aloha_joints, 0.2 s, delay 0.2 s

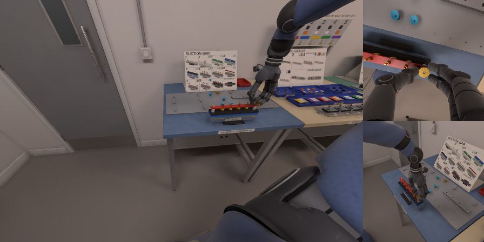R joints 6 147 -29 121 -43 38 -139, 447 -664 107, 0 0 -100, -20 -98 0, 20, tips 0 -22 178, 15 20 178, -15 22 178. Torso joints 459. Base. Camera 128 -47 429, 69 -36 -63, -47 -88 0
[0.105, 2.567, -0.498, 2.116, -0.744, 0.670, -2.417, 0.13, 0.000, -0.022, 0.178, 0.015, 0.020, 0.178, -0.015, 0.022, 0.178, 0.459, 0.000, 0.000, 0.000]

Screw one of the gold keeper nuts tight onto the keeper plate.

[0.138, 2.518, -0.466, 2.114, -0.831, 0.657, -2.847, 0.03, 0.000, -0.013, 0.175, 0.015, 0.015, 0.177, -0.015, 0.018, 0.178, 0.459, 0.000, 0.000, 0.000]
